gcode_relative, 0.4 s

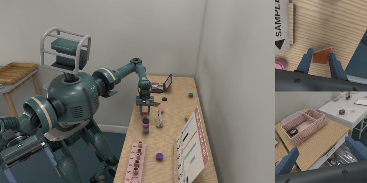R 376 -398 273, 88 -7 -46, -8 -100 0, 110. L 258 343 43, 1 0 -100, -83 -56 -1, 38. Base. Camera 908 -534 831, -55 67 -50, 78 63 -1

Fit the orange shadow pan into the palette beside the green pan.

T2 G91 G1 X-13.2 Y28.5 Z21.8 A0.2 B0.1 C8.4 S33.9
